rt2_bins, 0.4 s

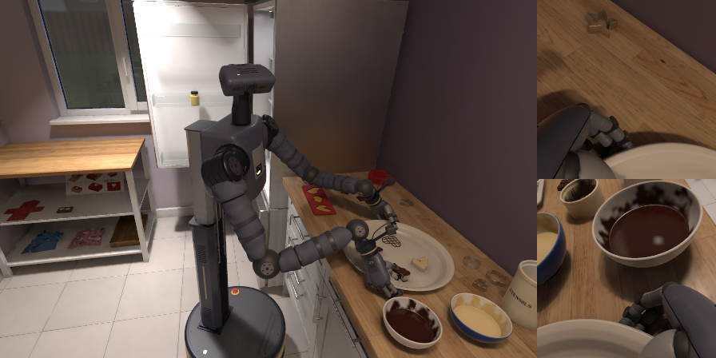R 659 -198 18, 67 33 -66, 9 -92 -37, 69, tips 15 -14 122, 22 70 123, 4 69 123, -12 51 119, -25 51 106. L 680 153 19, 62 -42 -66, -21 -90 38, 64, tips 15 12 123, 21 -68 125, 4 -68 125, -12 -50 119, -25 -51 105. Base. Camera 445 -1021 764, -24 86 -45, 96 28 2

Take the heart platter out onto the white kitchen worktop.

0 124 125 128 128 132 128 78 128 128 128 128 128 128 128 127 128 128 127 127 128 128 128 125 131 128 128 132 128 85 128 128 128 128 128 128 128 128 128 128 128 128 128 128 128 128 128 128
